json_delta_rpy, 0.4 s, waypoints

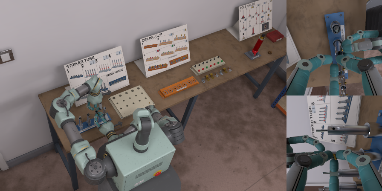R 496 -26 108, 100 0 0, 0 50 -86, 8, tips 0 -12 146, 11 6 147, -10 6 147. L 531 -16 146, 0 0 -100, -92 -38 0, 10, tips 0 13 146, 11 -6 146, -11 -6 147. Base. Camera -476 455 1687, 48 -40 -78, -52 -85 11

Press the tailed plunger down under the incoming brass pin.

{"right": {"position": {"x": -6.2, "y": 1.4, "z": 0.0}, "grip": 0.07, "thumb": {"thumb_x": 0.0, "thumb_y": 0.3, "thumb_z": -0.1}, "index": {"index_x": 0.4, "index_y": 0.4, "index_z": 0.0}, "middle": {"middle_x": -1.2, "middle_y": 0.9, "middle_z": 0.0}}, "left": {"position": {"x": -0.3, "y": 0.5, "z": -1.1}, "rotation": {"roll": -0.1, "pitch": -0.2, "yaw": -0.3}, "thumb": {"thumb_x": 0.0, "thumb_y": 0.4, "thumb_z": 0.5}, "index": {"index_x": 0.2, "index_y": -0.2, "index_z": 0.1}, "middle": {"middle_x": -0.2, "middle_y": -0.2, "middle_z": 0.1}}, "base": {"forward": 0.1, "left": -0.6, "turn_left": 0.0}}
